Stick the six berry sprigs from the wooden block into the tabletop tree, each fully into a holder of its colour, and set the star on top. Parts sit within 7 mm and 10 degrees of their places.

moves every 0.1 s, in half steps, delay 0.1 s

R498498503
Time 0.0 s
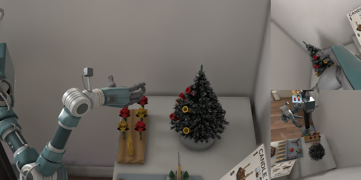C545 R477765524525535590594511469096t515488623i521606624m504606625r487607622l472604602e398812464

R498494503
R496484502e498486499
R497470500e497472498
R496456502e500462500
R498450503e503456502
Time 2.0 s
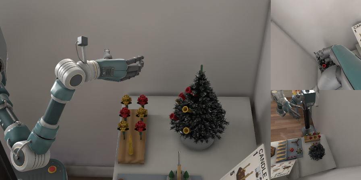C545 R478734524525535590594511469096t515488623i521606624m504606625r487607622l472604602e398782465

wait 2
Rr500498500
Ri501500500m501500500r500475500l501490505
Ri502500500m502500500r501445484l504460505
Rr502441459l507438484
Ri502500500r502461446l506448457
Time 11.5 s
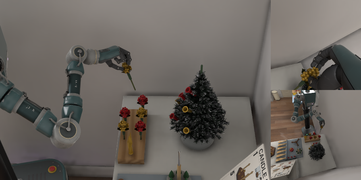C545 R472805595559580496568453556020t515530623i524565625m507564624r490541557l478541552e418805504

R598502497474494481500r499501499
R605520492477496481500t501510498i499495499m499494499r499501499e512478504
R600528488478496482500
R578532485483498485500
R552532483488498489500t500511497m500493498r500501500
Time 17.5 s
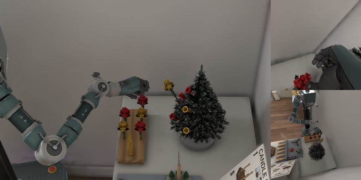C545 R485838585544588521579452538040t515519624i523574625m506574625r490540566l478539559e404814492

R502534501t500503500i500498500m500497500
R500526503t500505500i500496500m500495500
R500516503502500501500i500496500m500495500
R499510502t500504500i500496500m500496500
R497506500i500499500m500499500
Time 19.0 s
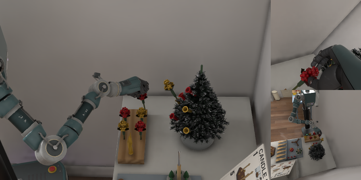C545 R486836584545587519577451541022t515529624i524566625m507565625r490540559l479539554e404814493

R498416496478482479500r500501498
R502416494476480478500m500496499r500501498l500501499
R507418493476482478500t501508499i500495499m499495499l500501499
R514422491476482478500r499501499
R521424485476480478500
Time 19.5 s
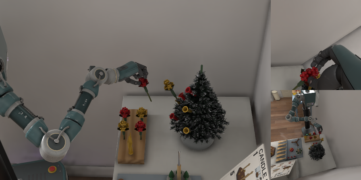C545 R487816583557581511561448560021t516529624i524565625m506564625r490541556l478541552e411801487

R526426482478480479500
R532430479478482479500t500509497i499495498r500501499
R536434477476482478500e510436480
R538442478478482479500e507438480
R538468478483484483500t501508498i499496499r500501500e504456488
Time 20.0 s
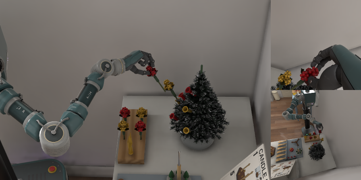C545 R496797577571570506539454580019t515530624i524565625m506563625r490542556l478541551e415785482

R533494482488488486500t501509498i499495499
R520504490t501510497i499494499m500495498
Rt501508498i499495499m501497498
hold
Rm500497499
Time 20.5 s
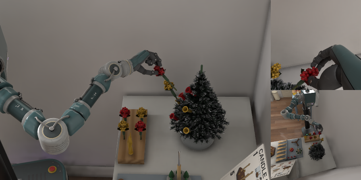C545 R503793573577563506527459587019t515530624i524565625m506562625r490543556l478541551e415779480

Rt500507498
hold
R503504500498500499500
R511514495
R516520492
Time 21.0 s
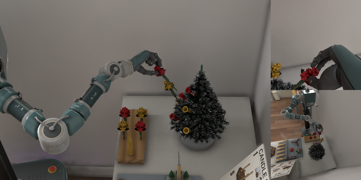C545 R504794573577563506527459587019t515530624i523565625m506563625r490543556l478541551e415779480

R516520492
R512518494
R511516495
R511516495
R515518493
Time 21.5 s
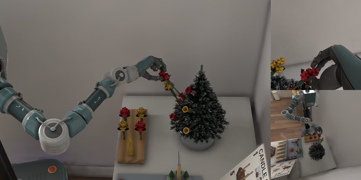C545 R508799571577563505527459587018t515530624i523564625m506562625r490543556l478541551e415780480

R517522493
R521528491t501508498i499494498m500496498
R523530489t502509498m500495498
R523530489t502510498i499493498
R516524492
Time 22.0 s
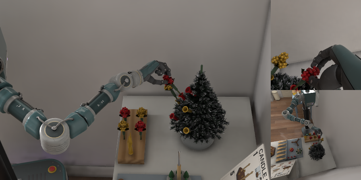C545 R513804569577563506527459587017t514531623i523564625m506563625r490543556l478541551e416782482

hold
R502508497
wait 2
R500502500
R496498502t502506499i499495499m500496499
Rt500502500i500498500m500499500
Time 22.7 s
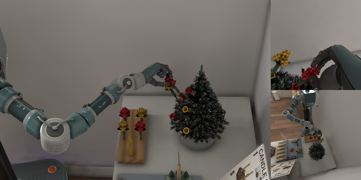C545 R514806568577563506527459587016t515532624i523564625m506562625r490543556l478541551e416782482

R494498501t499500500i500501500m500501500
Rt500499500i500502500m500502500
Rt500498500i500502500m500502500
Rm500502500
Ri500501500
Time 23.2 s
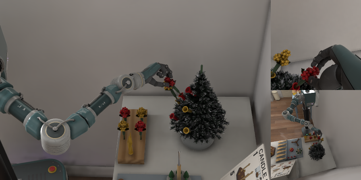C545 R514806568577563505527459587020t515530624i523566625m506564625r490543556l478541551e416782482

hold
Rt500498500i500501500m500501500
R496496502t500491500i500507500m500508500r500499502l500499502
R495496504t500488500i500508500m500508500r500498506l500499503
R493494503t501491500i500505500m500507500r500499504l501497504
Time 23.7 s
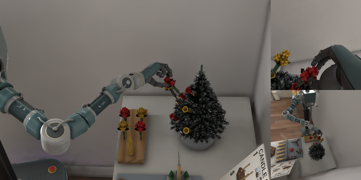C545 R513805568577563505527459587031t514524624i524571625m506570625r490542557l478541552e416782482

R488490503t501497500r500497504l501499505
R472476502r500498504
R452468502502502501500
R436482500507506507500l500500502
R430506501514512515500r500500502
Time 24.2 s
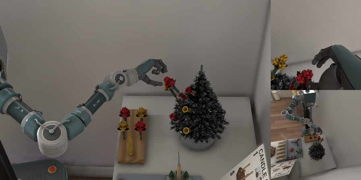C545 R506800568577564505529458586040t515519624i524574625m506574625r490539564l479539558e414781479

R433528501519516521500
R436542500521518522500r500501501
R440548498521520522500r500501501e472534487
R440548498521520522500
R438548500522520524500
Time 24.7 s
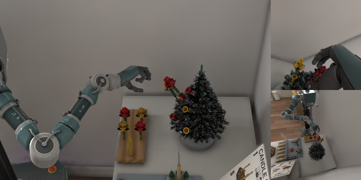C545 R489810568564576507550451571040t515519624i524574625m506574625r490540566l478539559e406790475

R438548500522520524500
R440548498522520524500
R440550498521518522500
R441556499521518522500
R447562499519518521500
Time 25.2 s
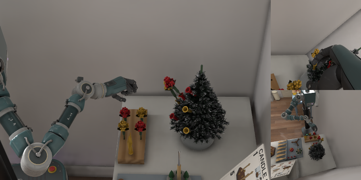C545 R472824567548586515572451550040t515519624i524574625m506574625r490540566l478539559e398800472

R464562501514512515500
R482556504509506509500
R493534503
R497512500499502502500
hold
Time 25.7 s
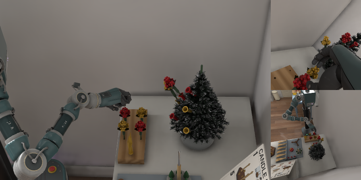C545 R465837567541589520580455539040t515519624i524574625m506574625r490540566l478539559e390808473

hold
hold
hold
R500516503
R502532504e496506502
R502538504
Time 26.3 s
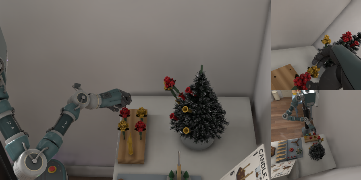C545 R466839567541589519581455539040t515519624i524574625m506574625r490540566l478539559e390808473

R502532504503500500500t500502500i500498500m500498500
R500526503t500505500i500496500m500496500
R499516502i500496500m500496500
R499510502t500504500i500496500m500496500
R499506502t499500500i500501500m501500500
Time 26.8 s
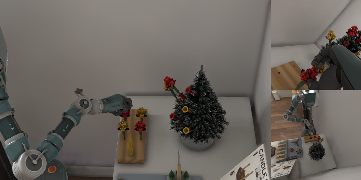C545 R466846568541589520581455538032t515523624i523570625m506570625r490540566l478539559e389811474

Rt500504500i500498500m500498500r500500499
Rt500501500r499500500
Rt500502500i500499500m500499500r500500499
Rt500506498i500497499m500497499r500500498l501500499
Rt501511497i499495499m500495498r500500497l501500497
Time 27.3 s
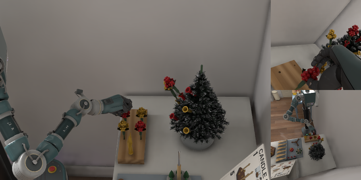C545 R467847568541589520581455538029t515525624i524569625m506569625r490540566l478539559e389811475

R499500502t501511497m500494498r500500497
R499496502t501510498i499495499r500500497
R499472502r500500497l501501498
R497444500i500495499m500495499l501501498
R494424498499500494500t501510498r500500497l500500498
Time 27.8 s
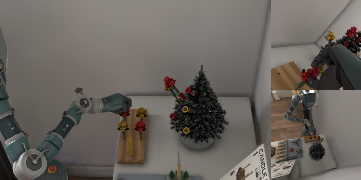C545 R467845568540589520581455538023t515529623i523566625m507567624r490540561l479540556e389811474

R489412495501500488500m499494499l500500498
R483402490502500484500t500509498i500495499r500501497l500500498e499464474
R481396486501500478500t500509498m500494498l500501498e497460470
R496394482500500476500t500510498m500494498e497462473
R515398479503502475500r500501499l500501499e499464477
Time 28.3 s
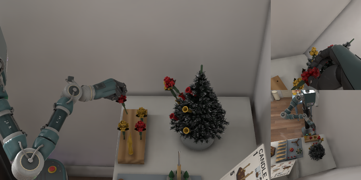C545 R464818565552583521574444538020t515530624i524564625m506565625r490541557l479541552e390802469

R536404477503502475500
R554410477503500475500
R565418475503500475500t500511497i499495499m500494498r499501499l500501499
R573424474503502475500
R578428475503502475500
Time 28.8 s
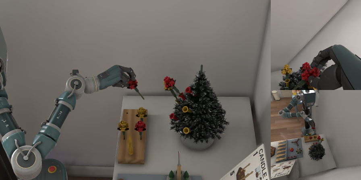C545 R478793558570568522559428535019t515531624i524564625m506565625r490542556l478542551e392794465

R579432476502500477500
R580436474502500477500
R579442476502502477500e526500519
R571468484502502480500e522512524
R556494494502500484500
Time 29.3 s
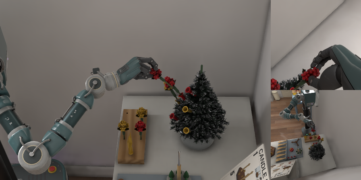C545 R499777551582553522545417534018t515531624i524564625m506565625r490542556l478542551e399793469

R530506499501500491500
hold
hold
hold
R506512502
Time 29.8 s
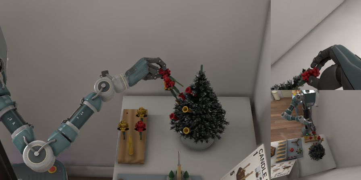C545 R507777550585547523539414533018t515531624i524563625m506565625r490542556l478542551e401796473

R516522502
R518522503
R515516503
R512516504
R512516504
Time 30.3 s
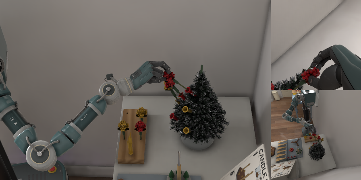C545 R511782550585547522539414533018t515531624i524563625m506565625r490542556l478542551e402799476

R515518503
R516518505
R519524504500500500500
R524530505
R525530506
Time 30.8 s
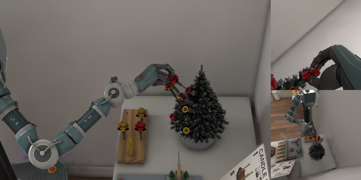C545 R515786551585547523538414533017t515532623i524563625m506565625r490542556l478542551e403803480

R521526505t502509498i499495499m500493498r500501500
R513518502
hold
hold
R499500502
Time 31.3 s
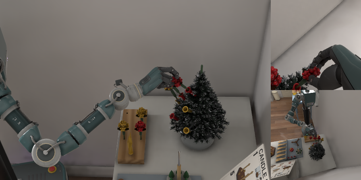C545 R519790551585547523538414533016t515533623i523563625m507565625r490543556l478542551e404806483

R494498501t501506498i499496499m500495499
R494496501t500502500i500499500m500498500
Rt499500500i500501500m500501500
R496496502t500499500i500502500m500502500
Ri500502500m500502500
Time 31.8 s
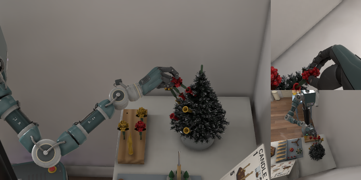C545 R518790551585547523539414533019t515531624i524564625m507565625r490543556l478542551e404805482

R496496502t500499500i500502500m500502500
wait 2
Rt500499499i500501500m500501500
R496496502t500491499i500507500m500507500r500498502l500499501
R494496501t500489500i500507500r500499504l501497503
R492494501t500492501i500506500r500497505l500498504
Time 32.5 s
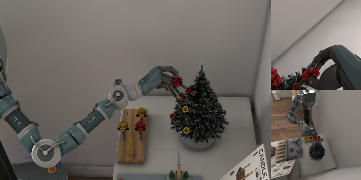C545 R518789551585547523539414533026t515527624i524568625m507569625r490542556l478542551e404805482

R488492499r500499506l501498506
R469482495
R449478492499500502500r500501503l501500504
R437502501499500512500r500500502
R435534515498500520500r500500502
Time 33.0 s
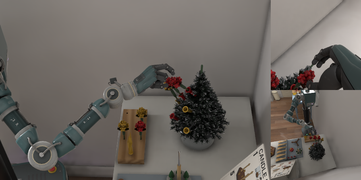C545 R512786550585547522539414533040t515519624i524574625m507574625r490540564l479539558e401803477

R441564527497498528500l500500501e484480474
R449580532497498532500
R454586533497500535500
R453588535497498535500
R451586534495498534500
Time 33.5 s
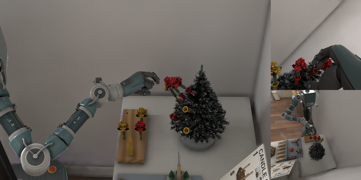C545 R497804556570568522559427535040t515519624i524574625m507574625r490540566l478539559e397800472

R453584535495498534500
R457588533497500532500
R464588529497500528500e505514514
R478578521499498519500
R492560511499498509500
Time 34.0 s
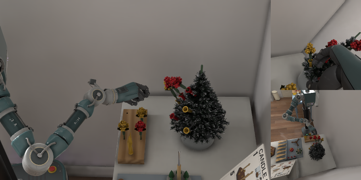C545 R485826564549585520576447537040t515519624i524574625m507574625r490540566l478539559e398803475

R495534506
hold
R499498502500500500500
hold
hold
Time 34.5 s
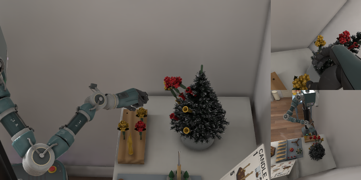C545 R483837566543588520579452538040t515519624i524574625m507574625r490540566l478539559e397806477

hold
hold
R499514502
R500530503
R500538503
R500534503t500503500i500498500m500497500
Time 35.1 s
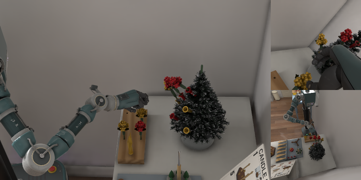C545 R484840566543588520579452538040t515519624i524574625m507574625r490540566l478539559e397808478

R499526504t500505500i500496500m500495500
R499516504t500505500i500496500
R499510502t500504500i500496500m500496500
R499506502t500503499i500499500m500499500
Rt500507498i500497499m500497499r500500498l501500498
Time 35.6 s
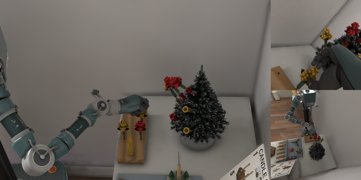C545 R484846566543588520579452538031t515524624i524570625m507570625r490540566l478539559e396811479

Rt500501500i500501500m500499500r500500501l501500500
Rt500504500i500498500m500498500r500500499
Rt501508499i499496500m500496499r500501498l500500498
R499494502t501509498m499495498r500500497
R499474502r500500497l501500497
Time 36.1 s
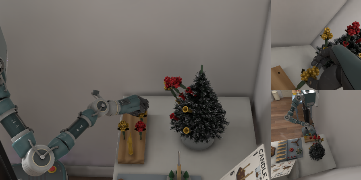C545 R484847566543588520579452538026t515528624i524569625m507568625r490541565l479539559e396811480

R498450499t500510498i500495499m500494499r500500497l501501498
R504432488505502496500l501501498
R512428474510506493500i500494499r500500497l500500498e498468472
R520426455515510489500t500510497i499494499m500494498r500501497l500500498
R526426440521512485500t501511497m499493498l500500498
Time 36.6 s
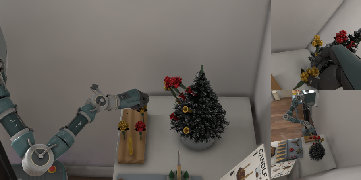C545 R486834563546586522579449535021t515530624i524566625m507566625r490541560l479540555e397805476

R528426434522512484500r500501497l500501498
R529426432523514482500i499494498l500501498
R531426433523514482500
R530426435522514484500t501512497r500501499l500501499
R530426435522514484500
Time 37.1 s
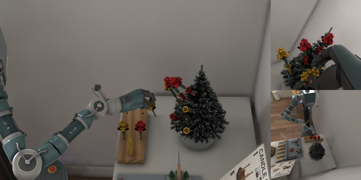C545 R495814546560573532573433514019t515530624i523565625m506564625r490542557l478541552e389802468

R531426436523514482500
R531428436523514482500
R532434442523512482500
R534462463519512484500
R531490485514510488500
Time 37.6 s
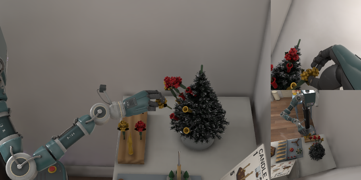C545 R504794528575555538562422490019t515531624i523565625m506564625r490542556l478542551e386804467

R518504498
R504500501504502498500
Rt500511497i500495499r499501499
hold
R499502504498500499500
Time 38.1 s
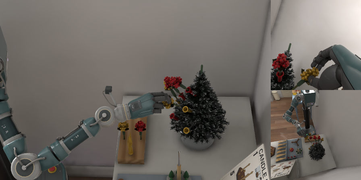C545 R509793526579548538557420481018t515531624i523565625m506564625r490543556l478542551e387811473

R509512509496502499500e507506510
R513520512494506498500e512512518
R515522513e511518523
R512520514e509518521
R509516511498500499500e508514520
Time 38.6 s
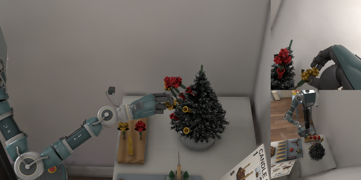C545 R511796528580548535556419482018t515531624i524564625m506564625r490543556l478542551e389814477

R509514511e506512519
R511516513e508514520
R512520514e511514523
R515528516e510516527
R520532520e511518530
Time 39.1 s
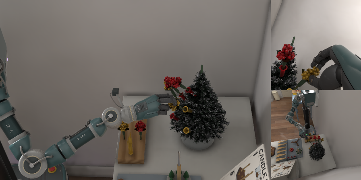C545 R515801530581548534555419483017t514533623i524565625m506565625r490543556l478542551e391817482

R519532518t501508498i499494499m501493498e511518530
R517528517e508516526
R511518513e506510519
Re501504508
hold
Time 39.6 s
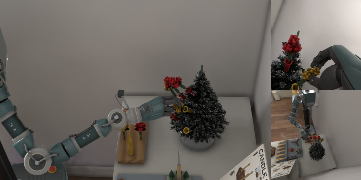C545 R519806533581548534556419483016t514533623i524564625m507565625r490543556l478542551e393821488

hold
R498502503
R494498501t501506498i499496498m499495498
R496498499t500502500i500499500m500499500
R496496499t500500499i500501500m500501500
